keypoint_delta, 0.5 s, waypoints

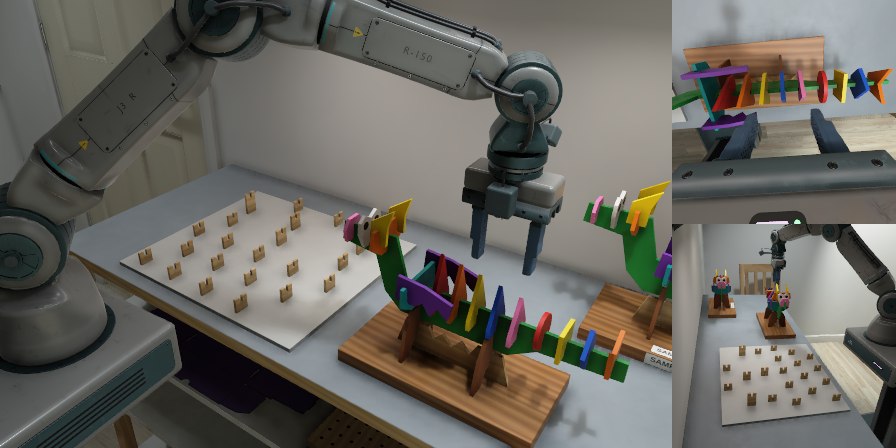R 211 409 655, 0 100 0, 80 0 -60, 60. Base. Camera 653, -1 48 88, 100 2 0

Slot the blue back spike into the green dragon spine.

R472462457503500498496500503 B500500500
